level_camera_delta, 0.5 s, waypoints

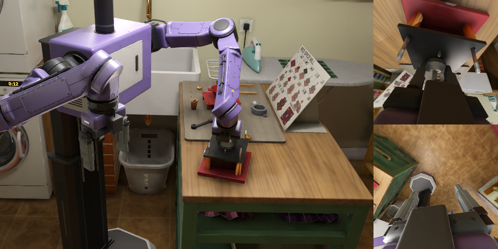R -166 542 829, 0 100 0, -62 0 -78, 94. L 177 746 1260, 13 84 53, -97 0 25, 47. Base. Camera 851, 2 48 88, 100 -4 0

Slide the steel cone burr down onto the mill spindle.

R500500501499499500500 L500504500500500500538 B500500500
